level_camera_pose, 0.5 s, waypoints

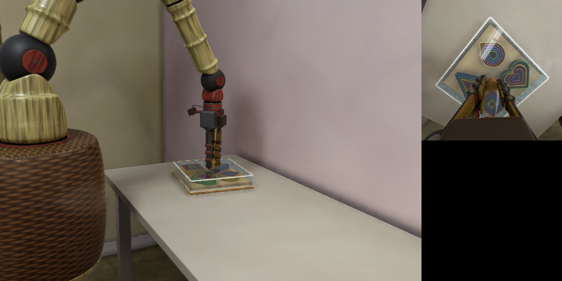R 9 373 1325, 0 100 0, -43 0 -90, 26. Base. Camera 446, 0 22 98, 100 -2 0
R502593581500600500457500410026 B500500500

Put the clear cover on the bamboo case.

R502594581500600500457500410048
